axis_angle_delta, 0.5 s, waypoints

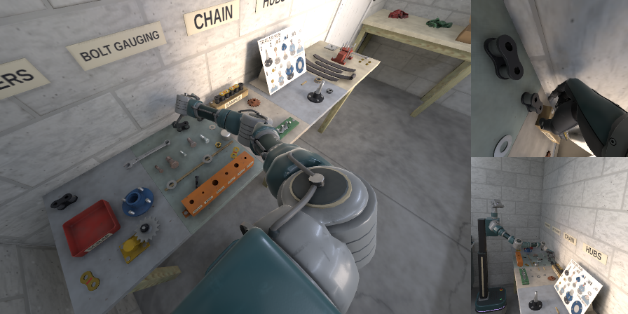R 725 -377 64, -2 -65 -76, 100 -3 0, 26, tips 15 18 125, 15 75 125, 7 43 74, -10 40 66, -22 39 59. Base. Camera 106 -52 636, 40 -37 -84, -68 -73 0

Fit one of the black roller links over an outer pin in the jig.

position: 0.7 -0.2 -2.1; rotation: 0.06 0.18 -0.98 0.9; gripper: 2.6; thumb: 0.0 0.0 0.0; index: 0.0 0.0 0.0; middle: 0.0 0.0 0.0; ring: 0.0 0.0 0.0; little: 0.0 0.0 -0.1
